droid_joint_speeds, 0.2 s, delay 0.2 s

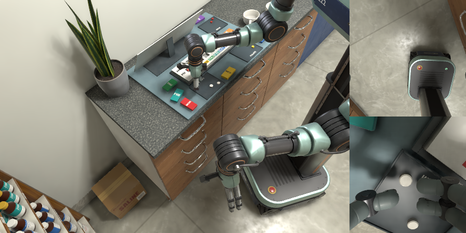R joints 8 3 88 1 -97 111, 462 -269 41, -2 -4 -100, -36 -93 4, 17, tips 0 -17 129, 12 17 131, -12 16 130. L joints 20 1 87 1 -108 90, 522 242 124, 0 0 -100, 0 -100 0, 126, tips 0 75 145, 12 -74 147, -12 -74 147. Torso joints 932. Base. Camera 651 485 918, -4 -57 -82, -96 25 -13

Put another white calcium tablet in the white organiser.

[0.01, -0.03, -0.17, -0.06, 0.16, 0.02, 0.86, 0.000, 0.000, 0.000, 0.000, 0.000, 0.000, 0.000, 0.000, 0.000, 0.00, 0.00, 0.00, 0.00, 0.00, 0.00, 0.00, 0.000, 0.000, 0.000, 0.000, 0.000, 0.000, 0.000, 0.000, 0.000, 0.000, 0.000, 0.000, 0.00]
